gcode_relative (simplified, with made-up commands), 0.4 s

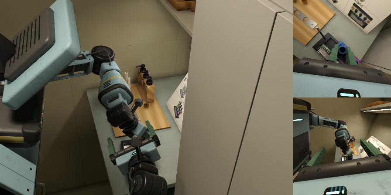R 370 -91 409, -8 99 -7, 94 10 34, 110. L 461 162 160, 49 32 -81, 55 -83 0, 24. Base. Camera 282 -795 1081, 15 78 -60, 98 -17 2

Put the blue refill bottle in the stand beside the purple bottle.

T2 G91 G1 X0.2 Y0.2 Z-9.7 A0.0 B0.0 C0.0 S0.5
